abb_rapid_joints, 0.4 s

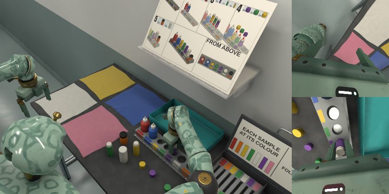R joints 108 38 -88 81 -126 113 -65, 618 -237 57, 0 0 -100, 94 -34 -1, 27. L joints 148 68 -104 115 164 -134 8, 438 331 221, 0 -1 -100, 100 0 0, 110. Torso joints 174. Base. Camera -45 -443 962, 67 35 -66, 46 -89 0
T_ROB_R: MoveAbsJ [107.5,38.1,-88.2,80.8,-126.4,112.7,-64.6], vmax, fine, tool0;
T_ROB_R: g_MoveTo 27.0;
T_ROB_L: MoveAbsJ [148.2,67.8,-103.9,114.7,164.3,-133.5,7.7], vmax, fine, tool0;
T_ROB_L: g_MoveTo 110.0;
Set_torso [173.8];
Set_base [0.0,0.0,0.0];

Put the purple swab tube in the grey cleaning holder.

T_ROB_R: MoveAbsJ [107.1,38.2,-88.1,80.7,-126.5,112.2,-64.4], vmax, fine, tool0;
T_ROB_R: g_MoveTo 46.0;
T_ROB_L: MoveAbsJ [148.2,67.7,-103.9,114.6,164.3,-133.5,7.7], vmax, fine, tool0;
